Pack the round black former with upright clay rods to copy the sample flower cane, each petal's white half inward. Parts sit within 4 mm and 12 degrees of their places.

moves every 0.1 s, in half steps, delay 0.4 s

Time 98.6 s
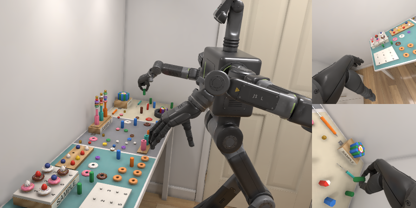C520 R494642720508591541402500521004t515534624i516560625m507545563r490542556l478542551e588601677 L518595437500600500600500508096t515512623i521394624m504394625r487393622l472396602e617563423

R581502395503464499500e594532408
R572510406503468499500e578538400
R561522420503472499500e562536400
R543526442503478499500e542530413
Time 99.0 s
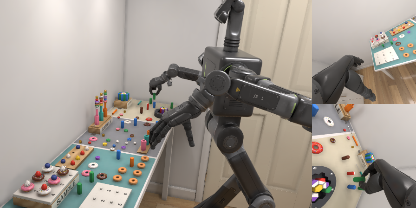C520 R509642700498590543400499497004t515534624i516560625m507545563r490542556l478542551e606603669 L519595437500600500600500508096t515512623i521394624m504394625r487393622l472396602e617563422

R528524463500486500500e526520439
R513518480
R504510493498498499500
hold
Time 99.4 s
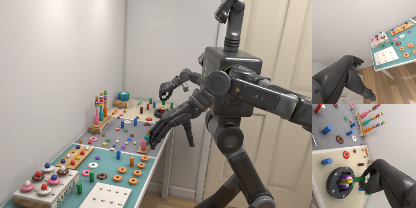C520 R523645682489589544403500475004t515534624i516560625m507545563r490542556l478542551e623610649 L519595437500600500600500508096t515512623i521394624m504394625r487393622l472396602e617563422

hold
Rt502509498
hold
hold
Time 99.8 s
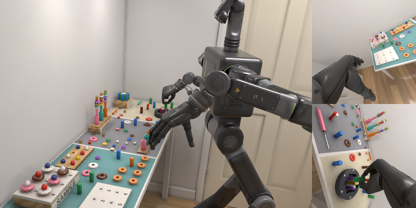C520 R526647678486589543404500470004t515534624i516560625m507545563r490542556l478542551e626612641 L518595437500600500600500508096t515512623i521394624m504394625r487393622l472396602e617563422

R498500503
hold
hold
R497502501
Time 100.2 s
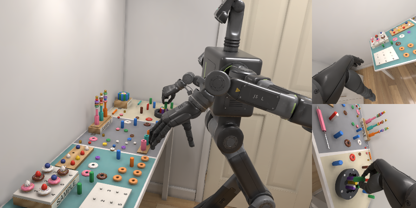C520 R526647678487589543404500470004t516533624i516560625m507545563r490542556l478542551e626612641 L518595437500600500600500508096t515512623i521394624m504394625r487393622l472396602e617563422

R497508501500496500500
R496512502498494499500
R496514502
R497516501
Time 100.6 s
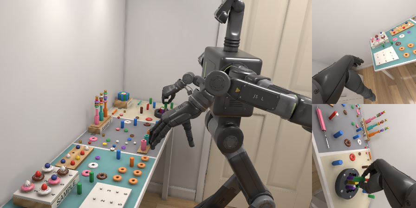C520 R526648678487589543404500470004t516533624i516560625m507545563r490542556l478542551e626612642 L518595437500600500600500508096t515512623i521394624m504394625r487393622l472396602e617563422

R497518501
R497518501
R498518503
R498518503
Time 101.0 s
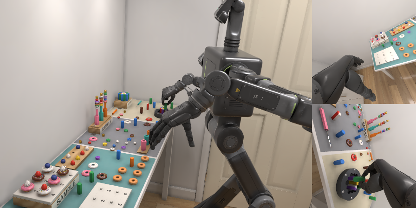C520 R526650678486590542405500468004t516533624i516560625m507545563r490542556l478542551e626612643 L518595437500600500600500508096t515512623i521394624m504394625r487393622l472396602e617563422

R497520501
R497522501
R498522499
R498522499
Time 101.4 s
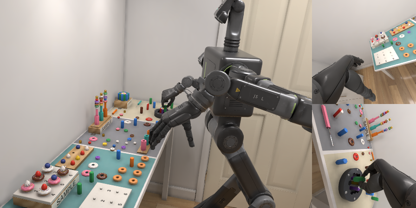C520 R526654679486590542405500468004t516533624i516560625m507545563r490542556l478542551e626613641 L518595437500600500600500508096t515512623i521394624m504394625r487393622l472396602e617563422

R498520499
R499518502
hold
hold
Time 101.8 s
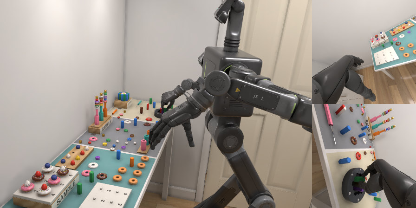C520 R526659679486590542405500468004t516533624i516560625m507545563r490542556l478542551e625614640 L518595437500600500600500508096t515512623i521394624m504394625r487393622l472396602e617563422

R498500499
hold
Rt500507498i501493498
Rt500502499i500498499
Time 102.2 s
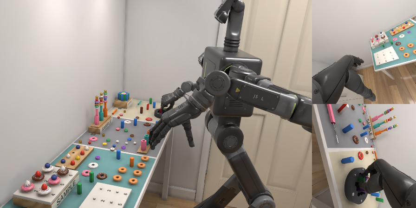C520 R526662679486590542405500468004t516533624i516560625m507545563r490542556l478542551e625615639 L518595437500600500600500508096t515512623i521394624m504394625r487393622l472396602e617563422

Rt500499500i500501500
Rt500499500i500501500
Rt501498500i500502500
Rt501498500i500502500
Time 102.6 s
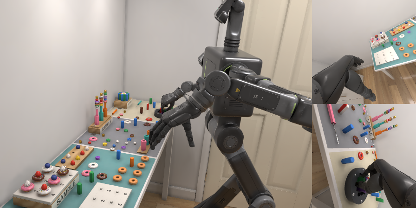C520 R526662678486590542405500468004t515533624i516560625m507545563r490542556l478542551e625615639 L518595437500600500600500508096t515512623i521394624m504394625r487393622l472396602e617563422

Rt500497500i499503500
Rm500500502r500498502l500499501
Ri500502500m500499506r500498506l501498505
Ri500501500m500499504l500499504
R497498501m500499507l501498504
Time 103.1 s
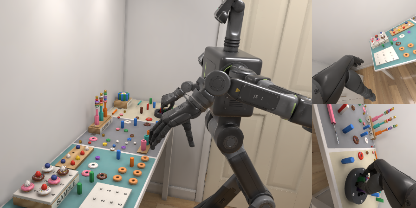C520 R526662678486590542405500468008t516531624i516562625m507545563r490542556l478542551e625615639 L518595437500600500600500508096t515512623i521394624m504394625r487393622l472396602e617563422

R497486501m499501504r500500502l501498503
R499472502r500500502l501499503
R498452503499502502500m500500502r500500502l500500503
R496442507498508503500m500500502r500500502e501494506
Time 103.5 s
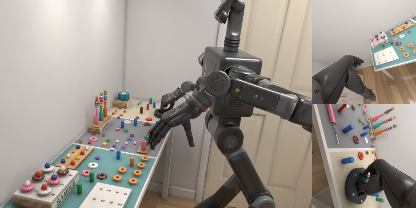C520 R526662678486590542405500468011t515529624i515565626m507544568r490540561l478540555e625615639 L518595437500600500600500508096t515512623i521394624m504394625r487393622l472396602e617563422

R491452515495520509500r500500502e493514489
R487472525492534514500m500500502e481536470
R482488536489550521500
R479496546486564527500m500499501e456562445
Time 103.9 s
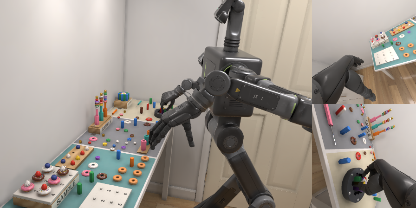C520 R526656679486590542405500468012t515528625i515565626m506545571r490540564l479539558e626613641 L518595437500600500600500508096t515512623i521394624m504394625r487393622l472396602e617563422

R476500551485572528500e456550461
R476500554485574528500e454540476
R474500554487574529500e448538482
R474500554487576529500e436538489
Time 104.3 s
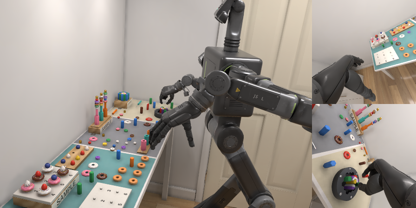C520 R524649683486590540401489491011t515528625i515565626m506544574r490540566l478539559e622620635 L518595437500600500600500508096t515512623i521394624m504394625r487393622l472396602e617563422

R474500554486578527500e430536499
R474500554486576527500e421532506
R475498555486578527500e404532504
R475498555487578525500e392528504
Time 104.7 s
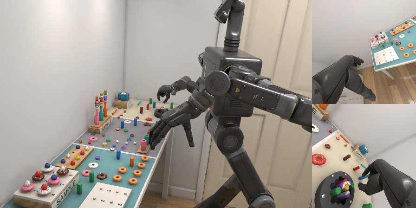C520 R519649694487592537415471544011t515528625i515565626m506544574r490540566l478539559e611630629 L518595437500600500600500508096t515512623i521394624m504394625r487393622l472396602e617563422

R474498554488578523500e376524499
R474500554488578523500e361514497
R475500555488578523500e347502493
R475498555486576522500
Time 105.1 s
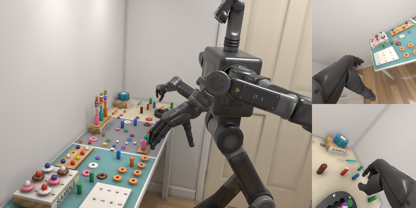C520 R514649705488594533459465584011t515528625i515565626m506544574r490540566l478539559e594637630 L518595437500600500600500508096t515512623i521394624m504394625r487393622l472396602e617563422

R474498554486578522500
R474498554487580520500
R476500554488580519500
R476500554488576519500
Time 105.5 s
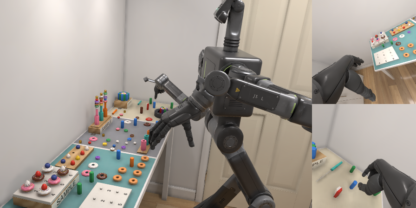C520 R510649717489595531516471594011t515528625i515565626m506544574r490540566l478539559e566640629 L518595437500600500600500508096t515512623i521394624m504394625r487393622l472396602e617563422

R478504547490566517500
R481512538492556514500
R489518526494540510500
R493518515497524505500
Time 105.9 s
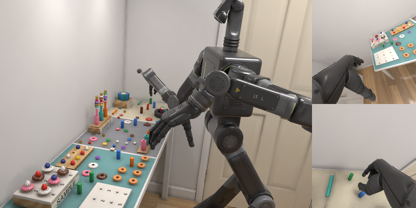C520 R505649728491596527569487571011t515528625i515565626m506544574r490540566l478539559e537630636 L518595437500600500600500508096t515512623i521394624m504394625r487393622l472396602e617563423

R497512505499510502500
R497504501
R498500499500500500500
hold
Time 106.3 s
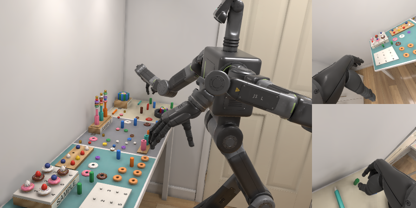C520 R501652736491596525593499538011t515528625i515565626m506544574r490540566l478539559e524614648 L518595437500600500600500508096t515512623i521394624m504394625r487393622l472396602e617563423

Rt500498500i500502500
R501500503500502500500t500497500i500503500
R503502507
R505508508500504500500
R505518508
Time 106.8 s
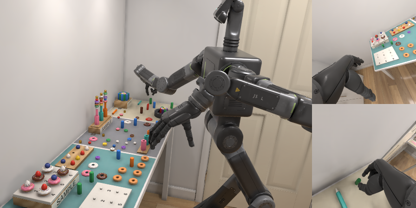C520 R501653737492597525594500533011t515528625i515565626m506544574r490540566l478539559e523612649 L518595437500600500600500508096t515512623i521394624m504394625r487393622l472396602e617563423

R502532504
R500542500
R498536499
R499524502
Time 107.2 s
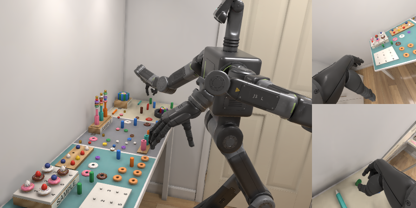C520 R502654738492597525595500532015t515526625i515568626m506544574r490540566l478539559e524611651 L518595437500600500600500508096t515512623i521394624m504394625r487393622l472396602e617563423

R500510500
hold
hold
hold
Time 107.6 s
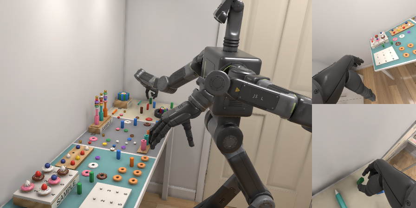C520 R502662738492597525595500531015t515526625i515568626m506544574r490540566l478539559e525611652 L518595437500600500600500508096t515512623i521394624m504394625r487393622l472396602e617563423

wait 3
R498496499
hold
R498498499
hold
hold
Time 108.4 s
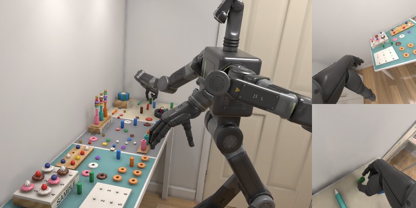C520 R502663738492597525595500531015t515526625i515568626m506544574r490540566l478539559e525611652 L518595437500600500600500508096t515512623i521394624m504394625r487393622l472396602e617563423

Rt500506500i500495500
hold
Rt500506500i500494500
Rt499505500i500494500
Rt500505500i501494500
Rt500503500i500498500
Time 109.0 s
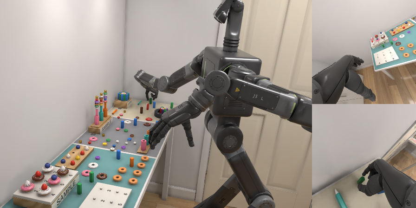C520 R502663738492597525595500531014t515527625i515567626m506543574r490540566l478539559e525611652 L518595437500600500600500508096t515512623i521394624m504394625r487393622l472396602e617563423

Rt501504498i501495498
Rt501508497i501491497m500500497r500500497l501501498
Rt501509497
R498494499i501491497m500500497r500500497l501501497
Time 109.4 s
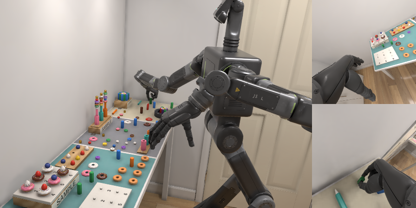C520 R502663738492597525595500531005t515533625i515561626m506543574r490540566l478539559e525611652 L518595437500600500600500508096t515512623i521394624m504394625r487393622l472396602e617563423

R498490499m500500497r500500497
R498486499m500500497l500500498
R498482499m500500497r500500497l500500498
R500474500
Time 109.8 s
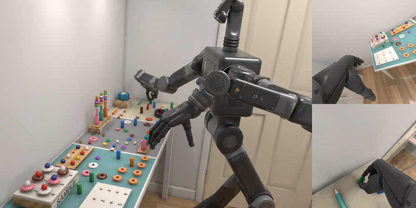C520 R502663738492597525595500531004t515533624i516560626m506544572r490540563l479540558e525611652 L518595437500600500600500508096t515512623i521394624m504394625r487393622l472396602e617563423

R500462500m500500497r500501497l500501498
R501450498500498500500
R508438491498490496500m500500497r500501498l500501498
R519422484497478493500
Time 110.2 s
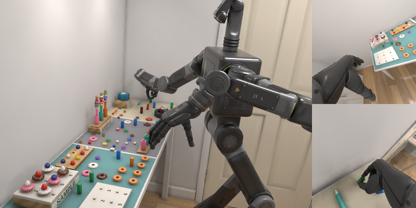C520 R502660738492597525595500531004t515533624i516559625m506544569r490540561l479540555e524611652 L518595437500600500600500508096t515512623i521394624m504394625r487393622l472396602e617563423

R533420473497464489500m500500497r500501498l500501498
R546430463495448485500
R557452453493436481500
R564474450492428483500e585570465
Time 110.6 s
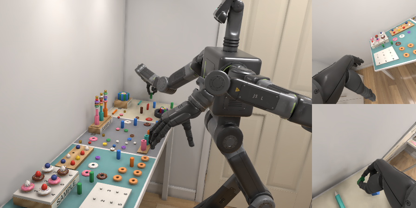C520 R503650738492597524594499534004t515533624i516559625m507544566r490541558l478541553e524612650 L518595437500600500600500508096t515512623i521394624m504394625r487393622l472396602e617563423

R566492449492424483500e597566468
R566496449491424485500e599554472
R568498448490424486500
R565498448488424488500
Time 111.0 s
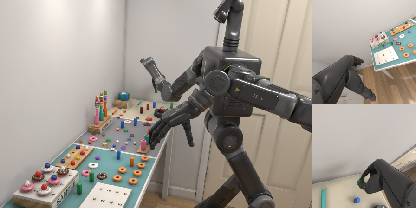C520 R512636730494598518576493564004t515533624i516559625m507544563r490542556l478542551e532623643 L518595437500600500600500508096t515512623i521394624m504394625r487393622l472396602e617563423

R559498454489430491500
R550498460490440494500
R537498471493456496500
R522500480495470497500
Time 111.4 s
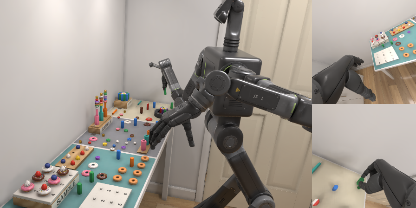C520 R527635719497600509530493595004t515533624i516559625m507544563r490542556l478542551e553635636 L519595437500600500600500508096t515512623i521394624m504394625r487393622l472396602e617563423

R509500489497484498500
R502500497
hold
hold
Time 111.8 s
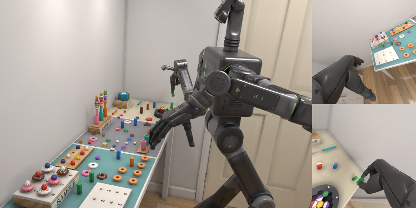C520 R538635710500600502487498599004t515533624i516559625m507544563r490542556l478542551e568639633 L519595437500600500600500508096t515512623i521394624m504394625r487393622l472396602e617563422

hold
hold
hold
R496500502
hold
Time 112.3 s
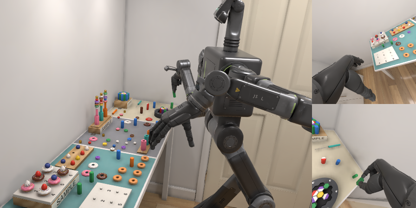C520 R540635708500600500480500598004t515533624i516559625m507544563r490542556l478542551e570639633 L518595437500600500600500508096t515512623i521394624m504394625r487393622l472396602e617563422

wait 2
B501503500
B504512500
B508525500
R496496491500498500500 B512538501
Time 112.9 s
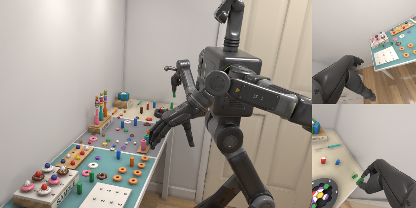C520 R539635709500600500480500598004t515533624i516559625m507544563r490542556l478542551e570639633 L518595437500600500600500508096t515512623i521394624m504394625r487393622l472396602e617563422

B515547501
B517553500
R500498500 B518555500
R500500504 B517553500
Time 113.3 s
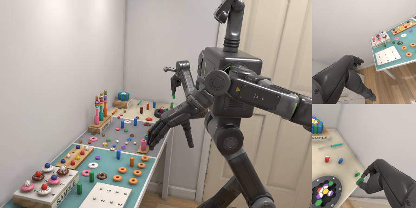C520 R537636700500600500480500598004t515533624i516559625m507544563r490542556l478542551e567639623 L516595429500600499600500508096t515512623i521394624m504394625r487393622l472396602e615563413

B516548501
B513540501
B510529500
B505516500
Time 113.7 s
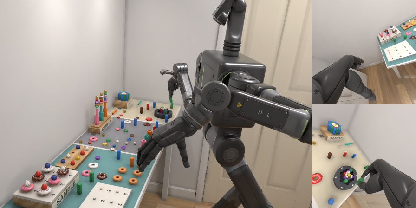C520 R532635677500600500479500598004t515533624i516559625m507544563r490542556l478542551e563639606 L511596406500600500600500508096t515512623i521394624m504394625r487393622l472396602e611563395

hold
hold
hold
Rt502510497i501493498m500501500r500501500
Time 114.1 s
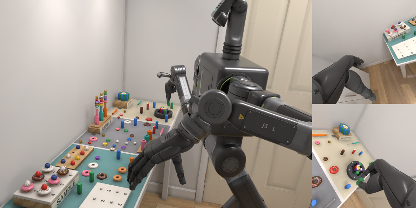C520 R527635660500600501479500598004t515533624i516559625m507544563r490542556l478542551e558639586 L507596388500600501600500508096t515512623i521394624m504394625r487393622l472396602e606563375

hold
hold
hold
hold
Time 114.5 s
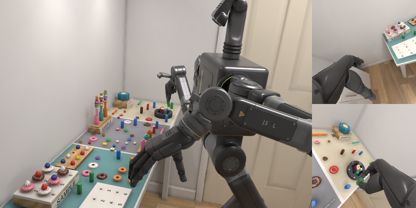C520 R528636662500600500479500598004t515533624i516559625m507544563r490542556l478542551e558639587 L508595391500600500600500508096t515512623i521394624m504394625r487393622l472396602e606563376

hold
hold
R500500512501506503500t500508498i501491497
R503502525502514508500
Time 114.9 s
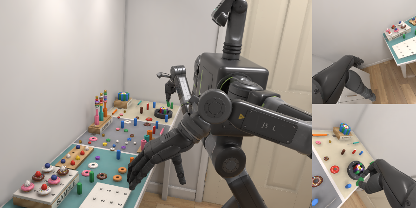C520 R527635661500600500479500598004t516534624i516560626m507545563r490543556l478542551e558639586 L507595389500600500600500508096t515512623i521394624m504394625r487393622l472396602e606563376

R509514550502526515500
R514528572502538523500
R517544583502544527500
R516552580500542526500
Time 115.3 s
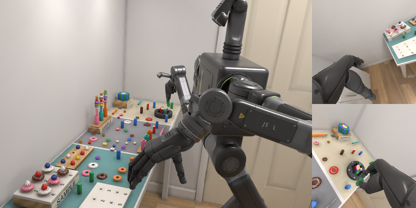C520 R528635663498600500482499598004t516534624i516560626m507545563r490543556l478542551e558639587 L508595390500600500600500508096t515512623i521394624m504394625r487393622l472396602e606563376

R512544561499532521500
R506528539499520513500
R501512517501510506500
R500502504502504501500
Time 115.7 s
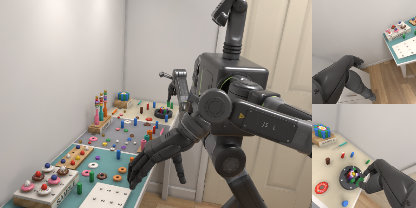C520 R530642678482598504509498600004t516534624i516560625m507545563r490543556l478542551e552638588 L508595390500600500600500508096t515512623i521394624m504394625r487393622l472396602e606563376

hold
hold
hold
R497500501
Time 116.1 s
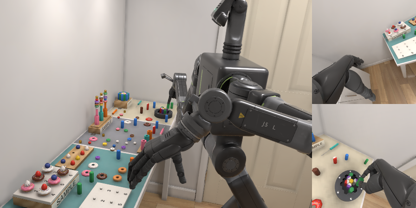C520 R532647685475597506522500598004t516534624i516560625m507545563r490543556l478542551e549637589 L508595390500600500600500508096t515512623i521394624m504394625r487393622l472396602e606563376

R498498499503500499500
R498496496507500497500
R497494493510500495500
R497496493512498496500
R499500494509498496500
R499504497506500499500
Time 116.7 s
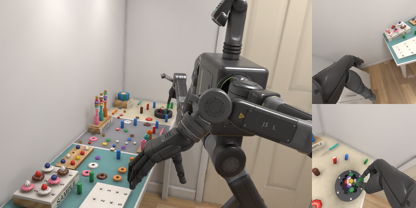C520 R532647685475597507522499598004t516534624i516560625m507545563r490543556l478542551e548637589 L508595390500600500600500508096t515512623i521394624m504394625r487393622l472396602e606563376

R497508501
R497514501
R497516501
R497516501
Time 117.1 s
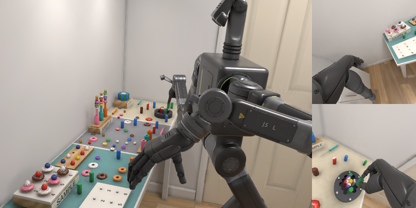C520 R532647684478597513521491597004t516534624i516560625m507545563r490543556l478542551e550639585 L508595390500600500600500508096t515512623i521394624m504394625r487393622l472396602e606563376

R497518501
R497518501
R497518501
R497520501
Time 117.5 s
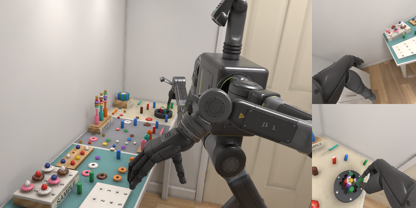C520 R532649684478596515521490597004t516534624i516560625m507545563r490543556l478542551e550639583 L508595390500600500600500508096t515512623i521394624m504394625r487393622l472396602e606563376

R500522500
R500522500
R500520500
R498518499
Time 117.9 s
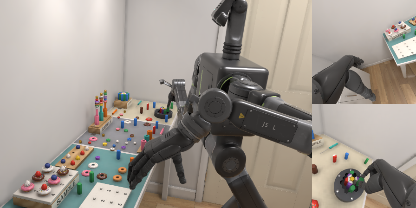C520 R531653684478596515521490597004t516534624i516560625m507545563r490543556l478542551e550640582 L508595390500600500600500508096t515512623i521394624m504394625r487393622l472396602e606563376

R497514501
hold
hold
Rt499509498
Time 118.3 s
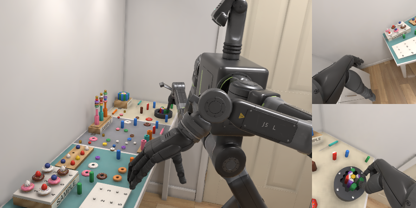C520 R532658684478596515521490597004t516534624i516560625m507545563r490543556l478542551e551640580 L508595390500600500600500508096t515512623i521394624m504394625r487393622l472396602e606563376

hold
Rt500504499i501496499
Rt501500500i500499500
Rt500499500i500501500
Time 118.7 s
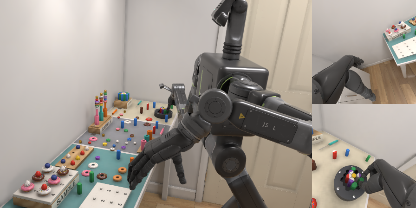C520 R532659684477596515521490597004t516534624i516560625m507545563r490543556l478542551e551640580 L508595390500600500600500508096t515512623i521394624m504394625r487393622l472396602e606563376

Rt500498500i500501500
Rt500498500i500502500
Rt500497500i500503500
Ri499503500
Rm500498503r500500503l501498502
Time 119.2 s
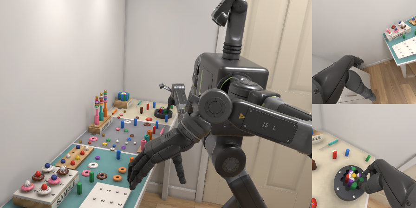C520 R532660684477596515521490597006t516532625i516561626m507545563r490543556l478542551e551640580 L508595390500600500600500508096t515512623i521394624m504394625r487393622l472396602e606563376

Rt499499500m500497505r500499504l500499503
Rm500500506r500498507l501498506
R500492500m500500504l500499504
R500480500r500500503
